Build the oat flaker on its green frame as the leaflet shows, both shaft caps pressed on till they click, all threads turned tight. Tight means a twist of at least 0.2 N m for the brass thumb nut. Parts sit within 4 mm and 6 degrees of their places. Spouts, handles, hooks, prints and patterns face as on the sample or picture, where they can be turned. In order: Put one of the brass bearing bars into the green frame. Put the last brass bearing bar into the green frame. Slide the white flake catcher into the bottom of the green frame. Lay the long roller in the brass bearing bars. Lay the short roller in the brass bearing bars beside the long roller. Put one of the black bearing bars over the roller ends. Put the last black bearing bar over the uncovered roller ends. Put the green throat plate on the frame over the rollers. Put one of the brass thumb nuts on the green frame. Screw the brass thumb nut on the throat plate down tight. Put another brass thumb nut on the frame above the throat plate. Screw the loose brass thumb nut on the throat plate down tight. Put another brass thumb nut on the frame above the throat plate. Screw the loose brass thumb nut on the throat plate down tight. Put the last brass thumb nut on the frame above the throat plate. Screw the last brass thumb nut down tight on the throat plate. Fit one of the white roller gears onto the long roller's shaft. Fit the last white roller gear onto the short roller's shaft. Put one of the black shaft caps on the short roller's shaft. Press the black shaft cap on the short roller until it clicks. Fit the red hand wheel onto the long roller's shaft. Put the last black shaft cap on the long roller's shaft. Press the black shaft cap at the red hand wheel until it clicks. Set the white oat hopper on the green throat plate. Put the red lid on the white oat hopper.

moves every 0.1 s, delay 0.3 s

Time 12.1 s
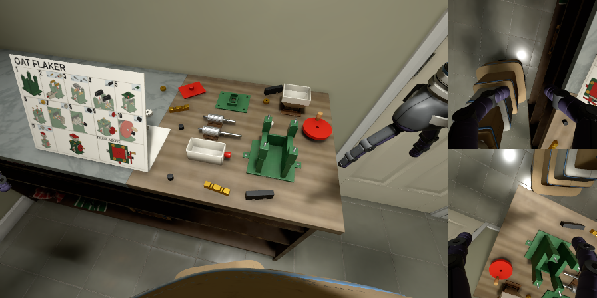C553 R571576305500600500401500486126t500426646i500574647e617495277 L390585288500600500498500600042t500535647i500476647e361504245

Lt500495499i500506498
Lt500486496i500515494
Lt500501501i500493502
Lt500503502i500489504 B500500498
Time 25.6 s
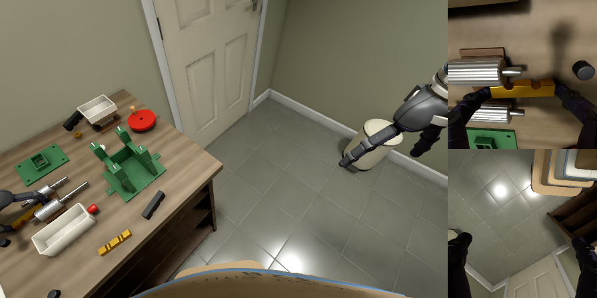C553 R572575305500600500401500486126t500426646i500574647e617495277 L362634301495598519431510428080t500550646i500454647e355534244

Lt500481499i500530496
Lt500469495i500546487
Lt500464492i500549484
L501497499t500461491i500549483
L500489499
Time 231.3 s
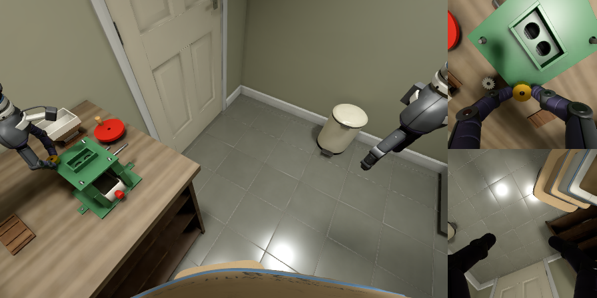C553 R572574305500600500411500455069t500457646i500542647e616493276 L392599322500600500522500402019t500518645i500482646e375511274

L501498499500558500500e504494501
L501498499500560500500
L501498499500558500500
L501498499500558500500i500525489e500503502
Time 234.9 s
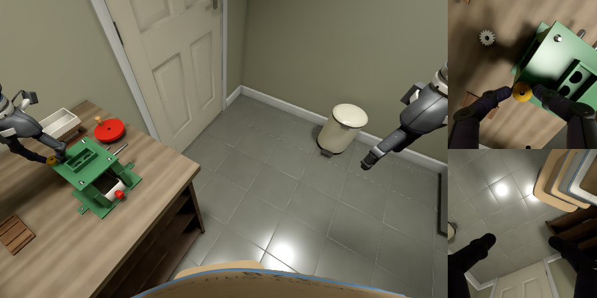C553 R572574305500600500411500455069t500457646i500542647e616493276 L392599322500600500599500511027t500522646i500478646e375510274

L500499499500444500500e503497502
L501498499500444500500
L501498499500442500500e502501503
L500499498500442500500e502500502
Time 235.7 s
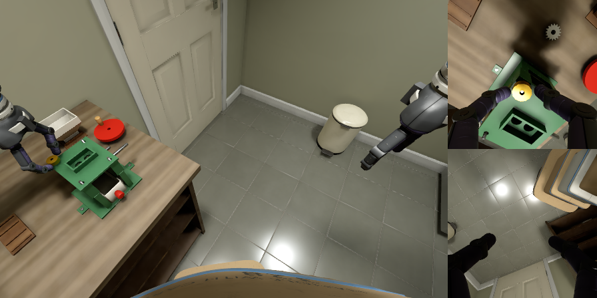C553 R572574305500600500411500455069t500457646i500542647e616493276 L392599322500600500472500596030t500524646i500477646e374512274

L500499499500443500500e503500503
L500498499500443500500
L501498498500442500500e502500502
L501499498500443500500e502499502
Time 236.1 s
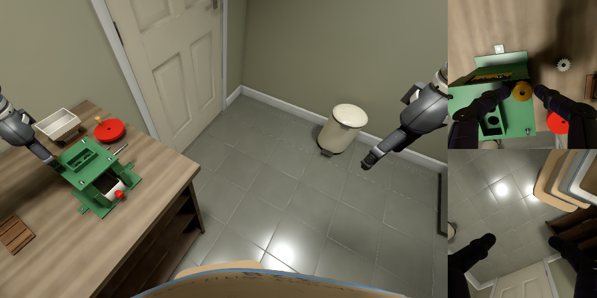C553 R572574305500600500411500455069t500457646i500542647e616493276 L392599322500600500416500554030t500524646i500477646e374512274

L500499499500444500500
L500499499500443500500e502500502
L500499499500444499500
L500498499500444499500e502499502
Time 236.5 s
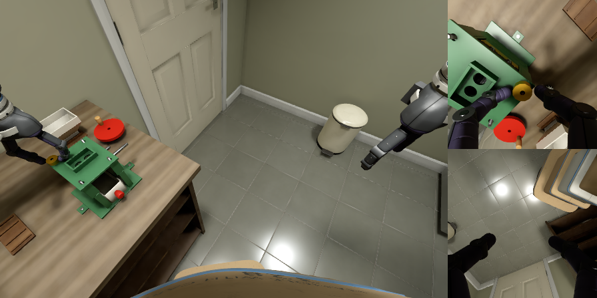C553 R572574305500600500411500455069t500457646i500542647e616493276 L392599322500600500406500465029t500524646i500478646e374512274

L500498498500443500500e502498502
L500498499500443500500
L500499498500444500500e501503502
L500499499500447500500e502498501
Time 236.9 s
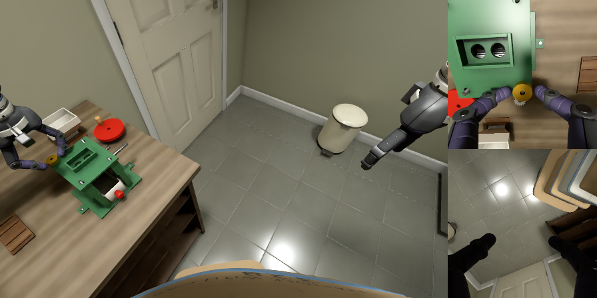C553 R572574305500600500411500455069t500457646i500542647e616493276 L392599322500600500452500412029t500524646i500478646e374512274

L501499499500466500500
L501498499
L500499498500498500500
hold
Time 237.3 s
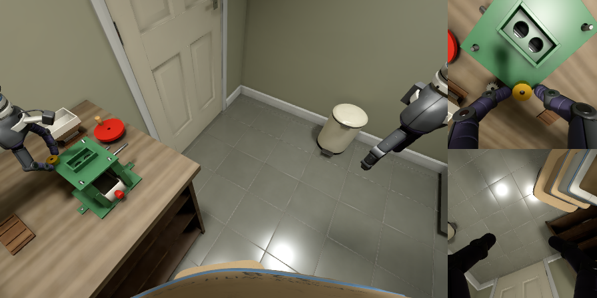C553 R572574305500600500411500455069t500457646i500542647e616493276 L392599322500600500530500405029t500524646i500478646e374512274

Lt500495500i500504500
L500499499500501500500
L500499499500503500500t500495500i500504500
L500499499500506500500t500498500i500504500
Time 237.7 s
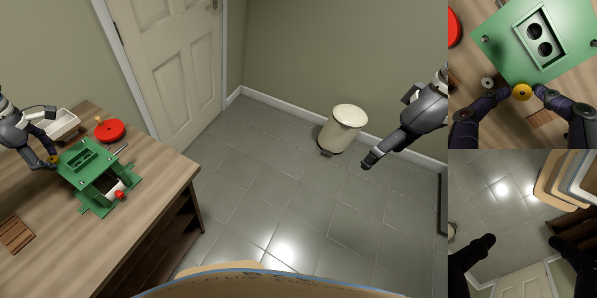C553 R572574305500600500411500455069t500457646i500542647e616493276 L392599322500600500541500409028t500523646i500478646e374512274

L500498499501511500500t500499500i500502500
L500498499501523500500t500488496i500516494
L500499498500535501500t500476489i500532484
L500499498500546501500t500468482i500542473e506493503
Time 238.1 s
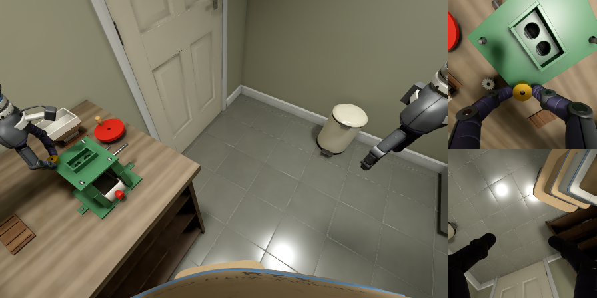C553 R572574305500600500411500455069t500457646i500542647e616493276 L392599322500600500533500405022t500520646i500481647e374512274

L500499499500552500500t500470483i500540474
L500498499500554500500i500541475
L500498499500556500500
L501498499500555500500t500470484i500542474
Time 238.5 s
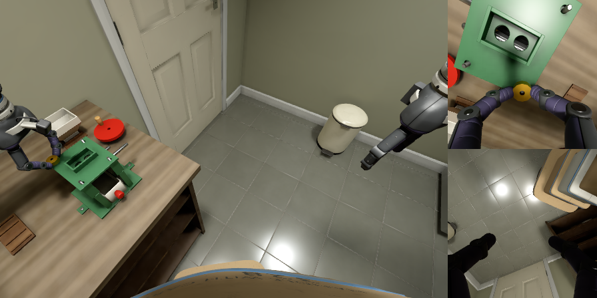C553 R572574305500600500411500455069t500457646i500542647e616493276 L392599322500600500473500404017t500517645i500483646e375509274

L501498499500555500500
L501498499500555500500e501501502
L501498499500555500500
L501498499500555500500e500503502
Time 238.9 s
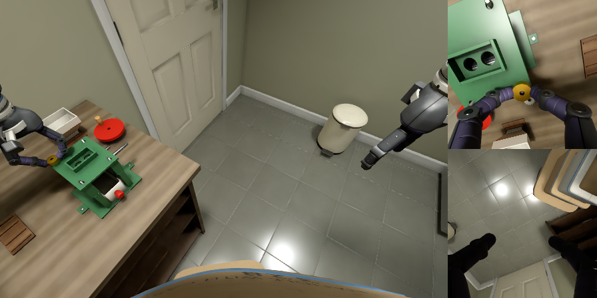C553 R572574305500600500411500455069t500457646i500542647e616493276 L392599322500600500417500444017t500517645i500483646e376508274

L501498499500556500500
L501498498500555500500
L501498498500556501500e501501501
L501498498500556501500
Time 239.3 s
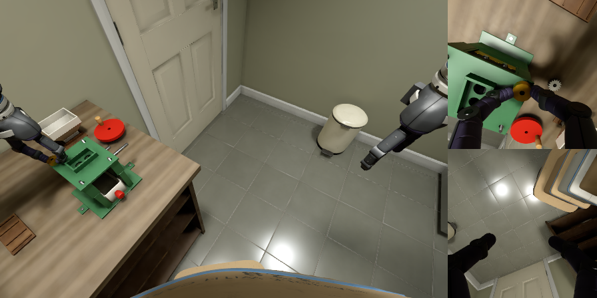C553 R572574305500600500411500455069t500457646i500542647e616494276 L392599322500600500402500519017t500517645i500483646e376509274

L500498498500555500500
L500498498500556500500e501501502
L500498498500557500500
L500498498500556500500e501502502
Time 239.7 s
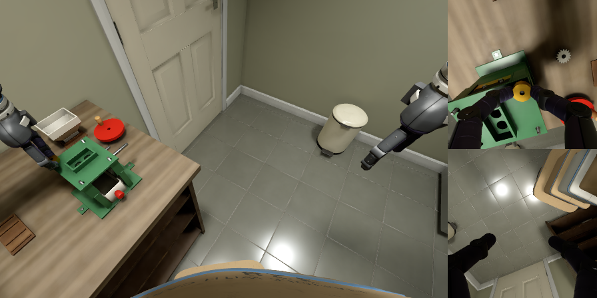C553 R572574305500600500411500455069t500457646i500542647e616493276 L392599322500600500445500584017t500517645i500483646e376508274

L500498498500554500500
L500498498500550500500
L500498498500545500500e500502501
L500498498500537500500
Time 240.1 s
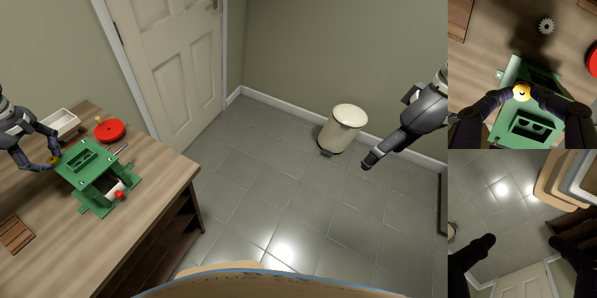C553 R572574304500600500411500455069t500457646i500542647e616493276 L392599322500600500522500598017t500517645i500483646e376508274

L500498498500530500500
L500498498501518500500
hold
L500498498500503500500
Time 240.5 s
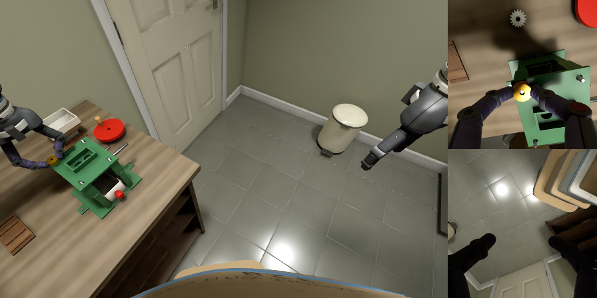C553 R572574304500600500411500455069t500457646i500542647e616493275 L392599322500600500572500569018t500517646i500483646e375509274

hold
Lt500470484i500541475
Lt500477489i500533483
Lt500492497i500512496
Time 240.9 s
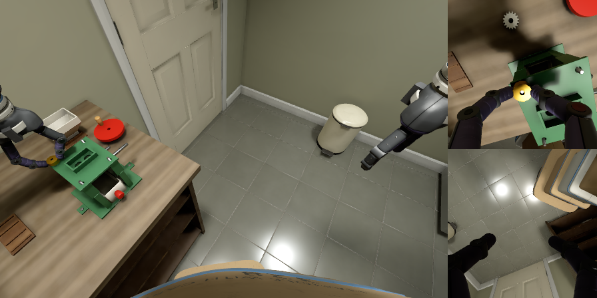C553 R572574304500600500411500455069t500457646i500542647e616493275 L392599322500600500579500561018t500517646i500483646e375508274

Lt500501500i500499500
Lt500503500i500497500
L500499499t500503500i500496500
hold
hold
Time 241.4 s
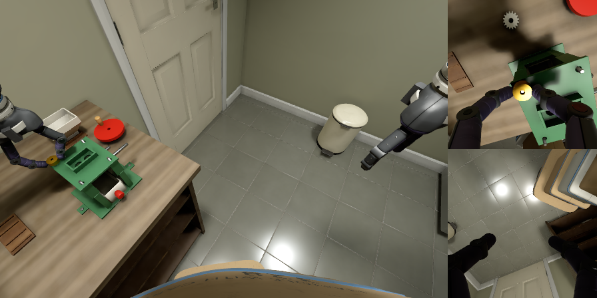C553 R572574304500600500411500455069t500457646i500542647e616493276 L392599322500600500579500561022t500520646i500481646e375508274

Lt500501500
hold
Lt500501500
Li500499500
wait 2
L499488498500499500500t500502500i500498500
L495480498500498501500i500498500
L479482497499495502500t500502500
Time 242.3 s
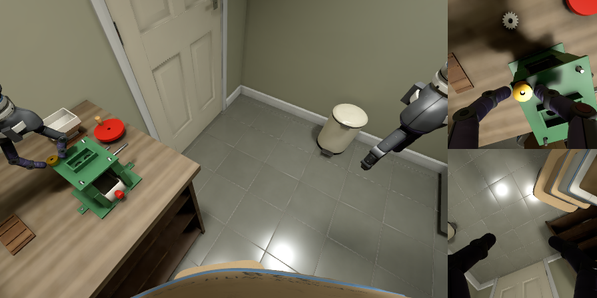C553 R572574305500600500411500455069t500457646i500542647e616493276 L392599322500600500580500560029t500523646i500477646e376508274

L461492496498491504500
L448501496498487505500
L443507495498484506500
L442510492498482508500
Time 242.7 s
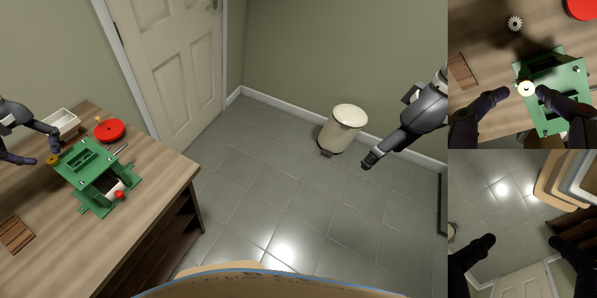C553 R572574305500600500411500455069t500457646i500542647e616493276 L386593322498600499576502564033t500525646i500475647e375506272

L442511487498481510500
L445512479498479511500
L447514473499478511500
L452515467500478511500
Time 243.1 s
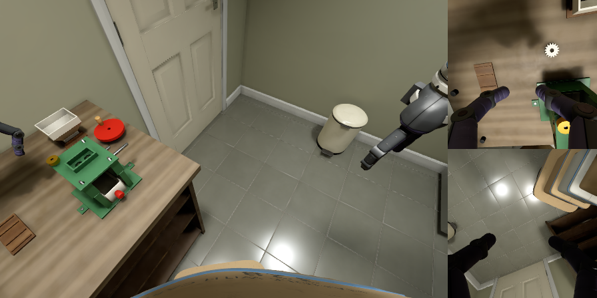C553 R572574305500600500411500455069t500457646i500542647e617493276 L363596320490599494559510580034t500525646i500475647e373510272

L456516462500478512500
L459516460501478513500
L461517458502477513500
L461518457503478514500e483521478
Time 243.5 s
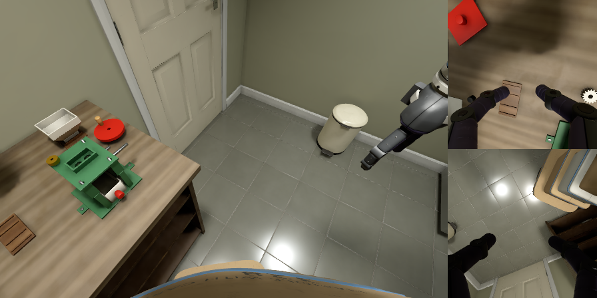C553 R572574305500600500411500455069t500457646i500542647e617493276 L343602310480597489533517593034t500525646i500475647e369514269

L462517458503479514500e484525476
L462517457503480513500e487523478
L461517456503481512500e489522478
L461517456504483512500e490520478
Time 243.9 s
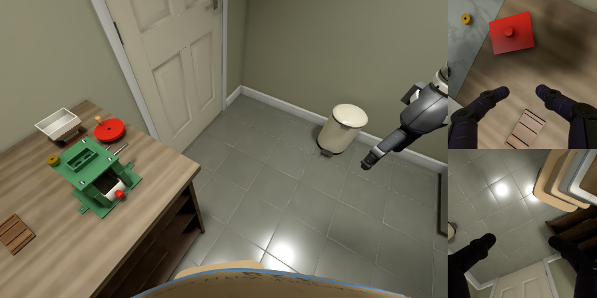C553 R572574305500600500411500455069t500457646i500542647e617494276 L323611292466592482494517598034t500525646i500475647e360524258

Re499500501 L462516457504485512500e492519478
L464514461504488510500e495516482
L469512466503491508500e497514487
L476509473502494506500e499512489
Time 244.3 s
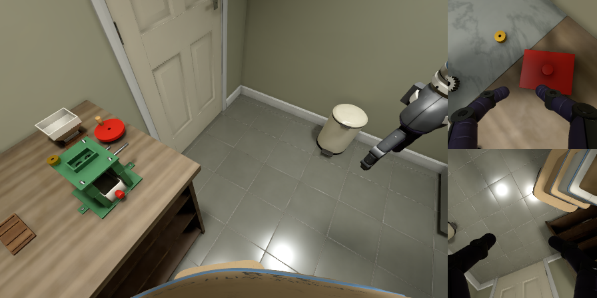C553 R572574305500600500411500455069t500457646i500542647e617494276 L306618274456587476466508593034t500525646i500475647e356532248

L485505482502496504500
L493502490
hold
hold
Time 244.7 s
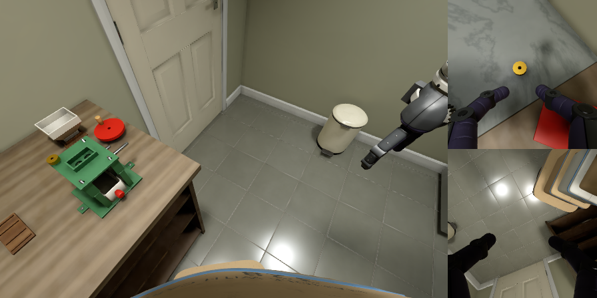C553 R572574305500600500411500455069t500457646i500542647e617493276 L293624261451583473454501589034t500525646i500475647e355537244

hold
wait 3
L502498499
hold
L502498499
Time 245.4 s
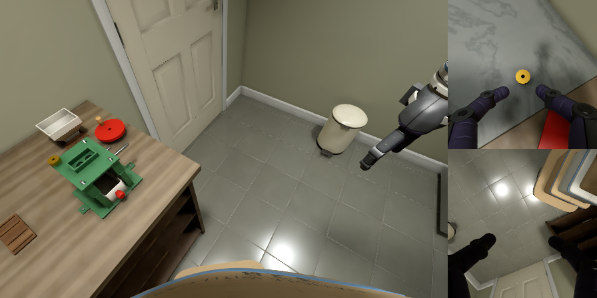C553 R572575305500600500411500455069t500457646i500542647e617494276 L292625260450583474453500588034t500525646i500475647e355538243

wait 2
L496505497
L491513495
L488517493
L488516494
L490514494
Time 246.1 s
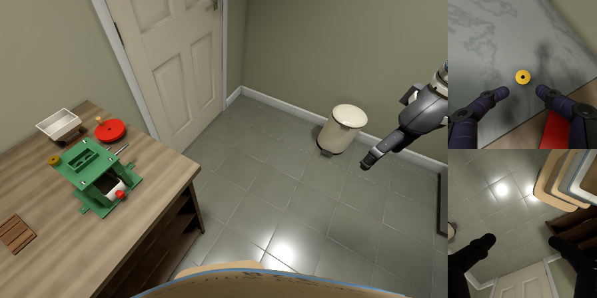C553 R572575305500600500411500455069t500457646i500542647e617494276 L290627259450583473453500588034t500525646i500475647e355538244

L494511495
L498505497
L500500498
hold
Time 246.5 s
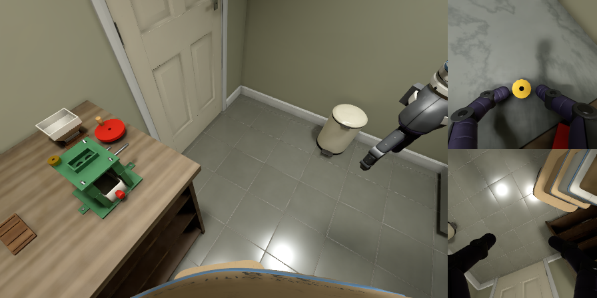C553 R572575305500600500411500455069t500457646i500542647e617494276 L286634257450583473453500588034t500525646i500475647e358545249

hold
Lt500495500i500504500
hold
Lt500495500i500504500
Lt500495500i500504500
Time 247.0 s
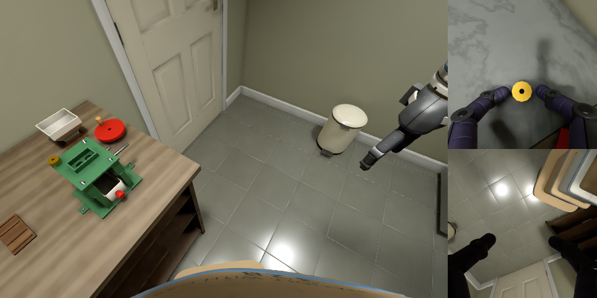C553 R572575305500600500411500455069t500457646i500542647e616494276 L285635257450583474453500588032t500525646i500476646e358547250

Lt500495500i500504500
Lt500495500i500504500
Lt500499500i500501500
Lt500493497i500509497
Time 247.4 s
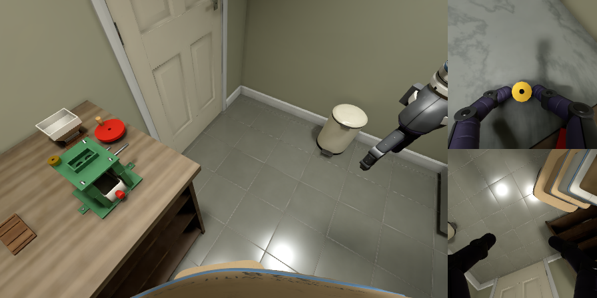C553 R572575305500600500411500455069t500457646i500542647e617494276 L285635257450583474453500588023t500520646i500480646e358547250

Lt500488495i500517493
Lt500484493i500522490
L502493499t500487495i500519492
L504482500500499500500t500486494i500521492
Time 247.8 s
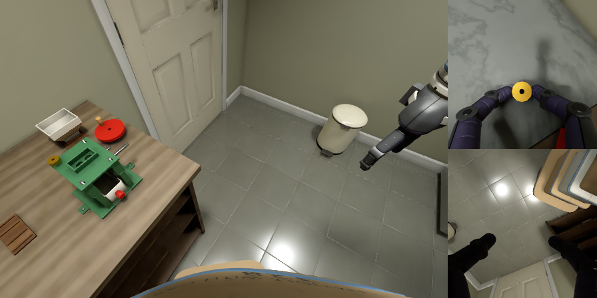C553 R572575305500600500411500455069t500457646i500542647e616494276 L285635257450583474453500588020t500518646i500481646e358547250

L513475504502495499500t500490496i500514495
L530473513505490498500t500494498i500508498
L544474521507486497500t500493498i500511497
L551475525508483496500t500491497i500513495
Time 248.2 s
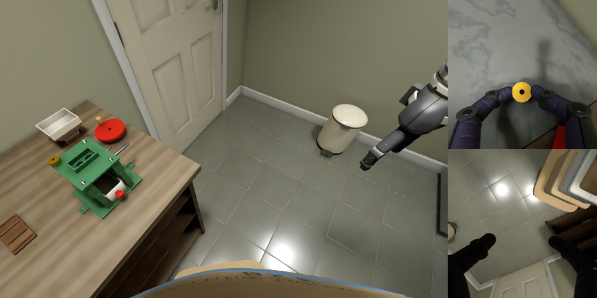C553 R572575305500600500411500455069t500457646i500542647e617494276 L286631257451583473452499588018t500517646i500482646e357545249

L553478526508480495500t500489496i500516494
L553480526507478495500t500488495i500518493e503486517
Re499501500 L553480526507476495500t500485494i500521491e507477524
L553478525507474495500e510469526
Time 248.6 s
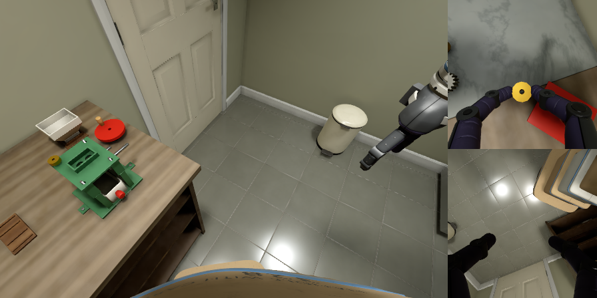C553 R572575305500600500411500455069t500457646i500542647e617494276 L306620267462588473432493573019t500518646i500482646e355535245

L555477525506471494500t500486494e512469527
L555477525505469493500e514473527
L555478526504468493500e516477528
L556478527503466493500e516480524
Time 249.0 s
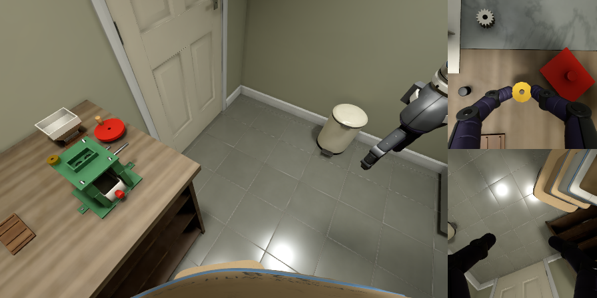C553 R572574305500600500411500455069t500457646i500542647e617493276 L326613277475593472413491548018t500517646i500482646e357527250

L557478528502466493500e517482524
L556479527500466493500e517486523
L555479526499467493500e516489521
L556479527497467493500e517491521
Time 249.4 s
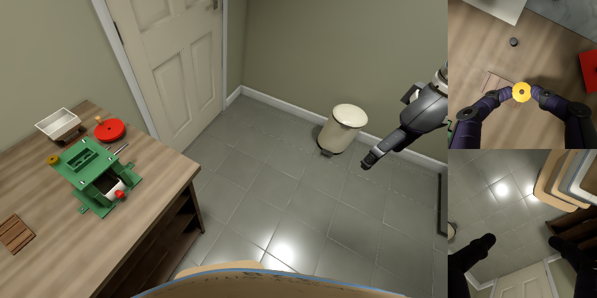C553 R572574305500600500411500455069t500457646i500542647e616493276 L352604289499596471400499498018t500517646i500482646e364515262

L556480527496468493500e518491521
L557482528495469493500e519490520
L557485528494471493500e517496519
L558488528493473493500e516501519
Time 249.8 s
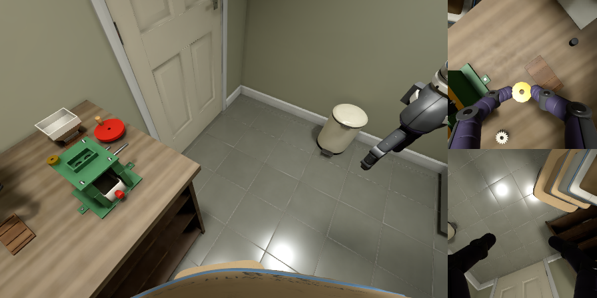C553 R572574305500600500411500455069t500457646i500542647e616493276 L372597299518594472409505459018t500517646i500482646e369512267

L559492528492475493500e515507519
L559495528492477493500
L558497528492479494500
L554498525493483494500
